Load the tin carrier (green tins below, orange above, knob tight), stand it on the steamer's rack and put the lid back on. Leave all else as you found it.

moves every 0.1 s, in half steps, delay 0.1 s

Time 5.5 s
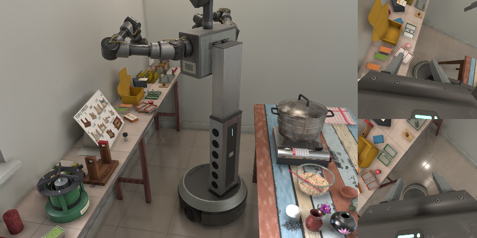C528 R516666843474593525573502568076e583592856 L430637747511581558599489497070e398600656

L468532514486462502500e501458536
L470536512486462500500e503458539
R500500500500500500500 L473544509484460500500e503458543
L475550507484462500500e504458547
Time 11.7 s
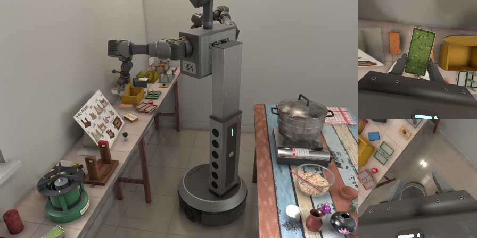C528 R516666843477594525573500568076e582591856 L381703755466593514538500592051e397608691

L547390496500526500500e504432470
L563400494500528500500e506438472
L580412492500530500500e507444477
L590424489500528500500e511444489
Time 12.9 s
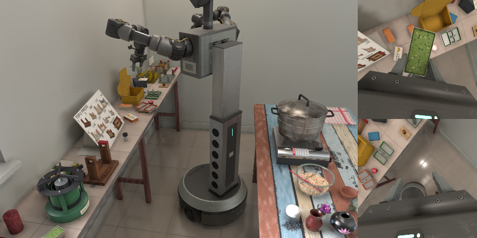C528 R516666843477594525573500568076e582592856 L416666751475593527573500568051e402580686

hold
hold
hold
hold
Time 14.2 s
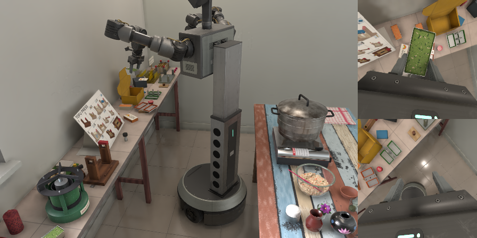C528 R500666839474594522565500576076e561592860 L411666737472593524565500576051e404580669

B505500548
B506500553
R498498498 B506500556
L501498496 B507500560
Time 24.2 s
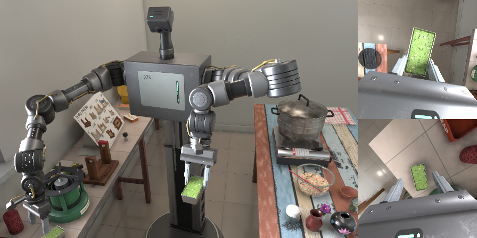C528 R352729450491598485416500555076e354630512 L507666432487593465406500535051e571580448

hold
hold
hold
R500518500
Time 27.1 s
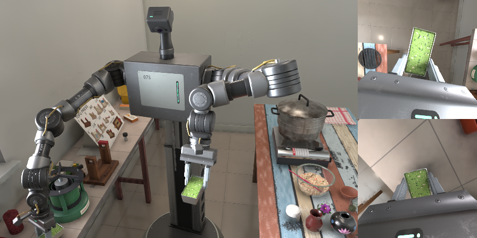C528 R352743450491598485416500555051e357638511 L507666432487593465406500535051e571580448

R500390500
R502386500e473418507
R502384500e477420509
R500384502e480422514
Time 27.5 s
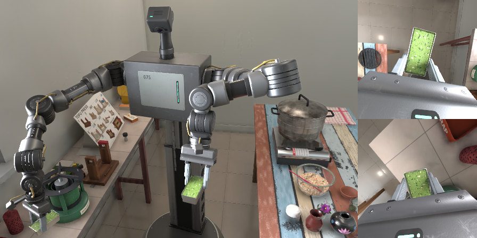C528 R352722450491598485416500555051e351622514 L507666432487593465406500535051e571580448

R500384502
R500382500
R500384500
R502384500
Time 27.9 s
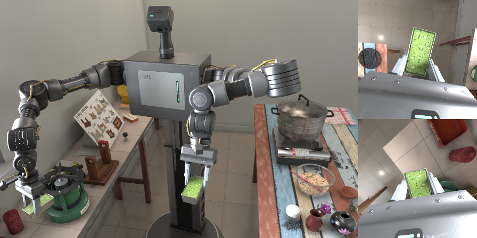C528 R352699450491598485416500555051e348609517 L507666432487593465406500535051e571580448

R504384502e505416509
R511388511500498500500e509406511
R521394523500496500500e505408523
R541412545500492500500e499412536
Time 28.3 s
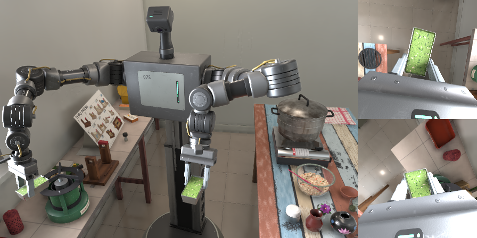C528 R353677451491598485416500554051e349592520 L507666432487593465406500535051e571580448

R556438566502488500500e490434545
R569468579502484500500e482460546
R574486584502484498500e479482542
R576496584500484498500e481488536
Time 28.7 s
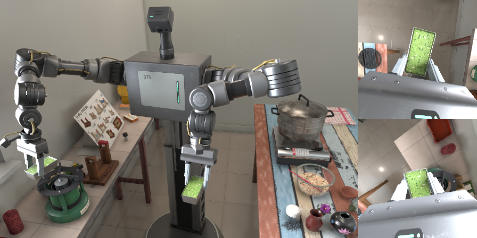C528 R364666464491598484412500547051e346582529 L507666432487593465406500535051e571580448

R575500580500484498500e486490529
R564500569500486498500e496488518
R552500555502490498500e503484508
R534500535502494500500e506482503
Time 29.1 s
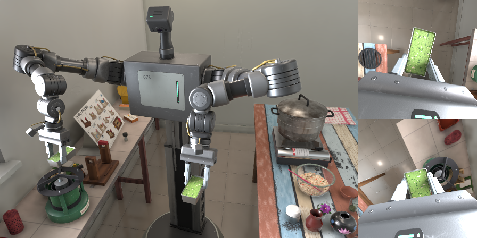C528 R377666478493598483407500538051e344579533 L507666432487593465406500535051e571580448

R520500519502496500500e508484499
Re504488501
hold
R500500502
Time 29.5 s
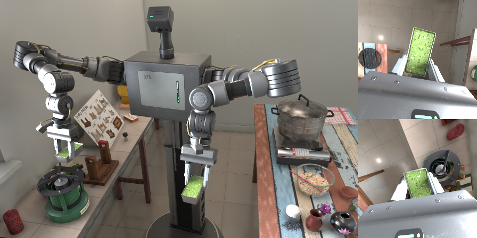C528 R381666482494599484407500536051e345577533 L507666432487593465406500535051e571580448

hold
hold
R502498500
hold
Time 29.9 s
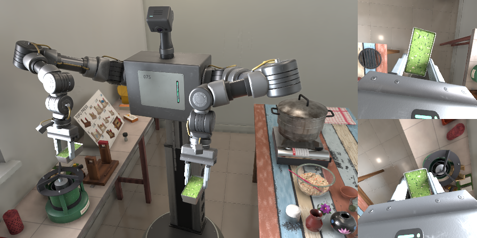C528 R381666482494599484407500536051e345577533 L507666432487593465406500535051e571580448

B496500502
B488500505
B479500510
B470500513
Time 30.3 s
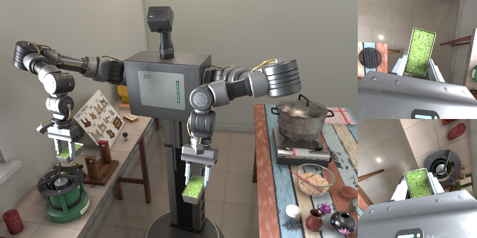C528 R383667482494599485406500535051e347577535 L509666434488593465406500534051e575580453

B462500516
B454499520
B448499524
B442499526
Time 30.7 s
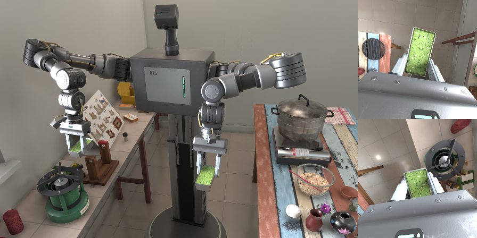C528 R393666493495599484405500530051e356577544 L522666452489593464404500529051e587580476

R502498502 B437499527
L503496506 B433498530
B429498533
B427498533
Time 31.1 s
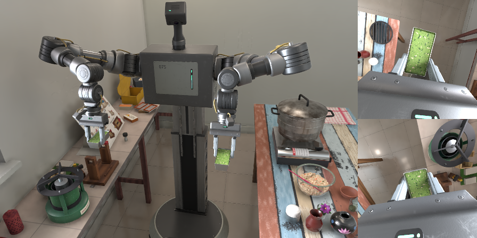C528 R409667511496599484402500522051e368577559 L540666481493593463402500521051e604580512

B428498532
B428498533
B428498533
B430498531
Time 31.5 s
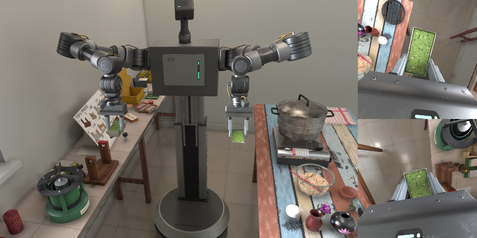C528 R425666533498599483401500512051e379577577 L559666516496593463401500512051e619580552

B435498529
B437498528
B443498525
B450499521
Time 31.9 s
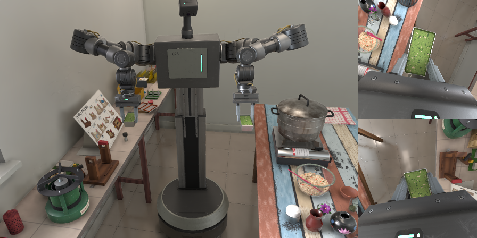C528 R437666554499599483400500504051e387577592 L572666549499593462400500503051e629580588

B458499518
R496500498 L495500493 B466499515
B473499513
R499500496 B481499507
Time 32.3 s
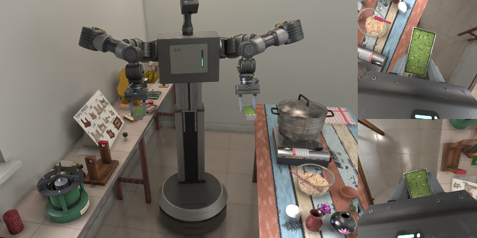C528 R443666568500598483400500498051e391577602 L578666569501593462400500498051e632580609

B490500503
hold
hold
hold
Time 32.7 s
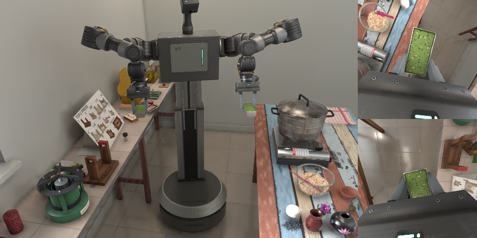C528 R444666571500598483400500498051e391577604 L579666573501593462400500497051e633580612

hold
hold
L501496506
hold
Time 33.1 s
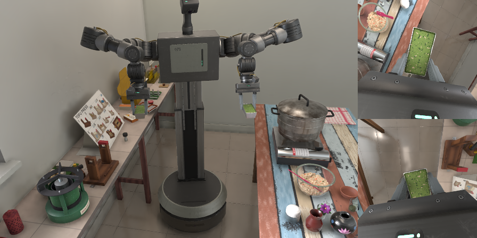C528 R444666570500599483400500497051e391577604 L579666573502593463400500497051e633580612

hold
hold
hold
hold
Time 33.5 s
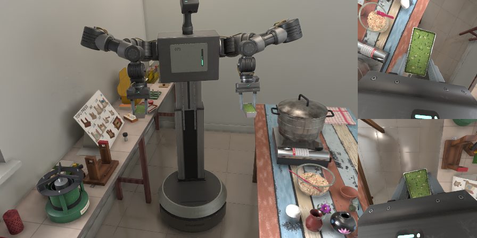C528 R444666570500599483400500497051e391577604 L579666573502593463400500497051e633580612

B498500498
B491500492
B482500483
B472501473
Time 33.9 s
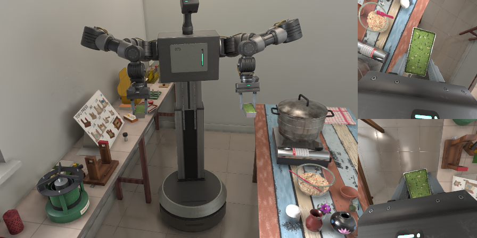C528 R443667572500599483400500498051e390577610 L578666573501593463400500498051e631580613

R495494511 B464501464
L495492509 B456502457
B449502452
B443503447
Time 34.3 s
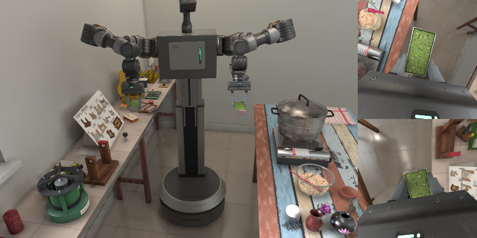C528 R430666597498599483400500509051e381577642 L565666583497593463400500509051e621580617

B437503442
L501498504 B433504438
R501496506 B429504435
B428505433
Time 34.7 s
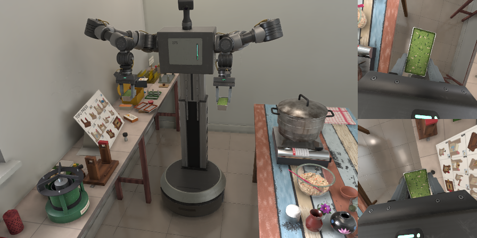C528 R416666638495599484403500526051e375577693 L546666601491593464403500525051e607580625

B427505433
B428505434
B429504437
B431504438
